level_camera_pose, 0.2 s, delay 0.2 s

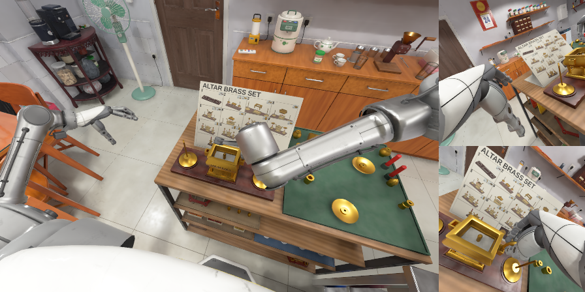R 91 486 361, -5 100 5, 34 -3 94, 5, tips 17 39 134, 26 62 135, 7 58 136, -11 46 62. L -373 481 473, 44 89 12, -55 38 -75, 104, tips 9 10 133, 25 -112 135, 6 -113 135, -11 -113 131. Base. Camera 658, 0 78 63, 100 0 0
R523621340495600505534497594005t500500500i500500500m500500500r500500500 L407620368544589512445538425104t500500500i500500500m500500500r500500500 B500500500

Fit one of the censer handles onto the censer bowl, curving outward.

R523624340495600505534497594000t500507498i499495498m500498499r500499500
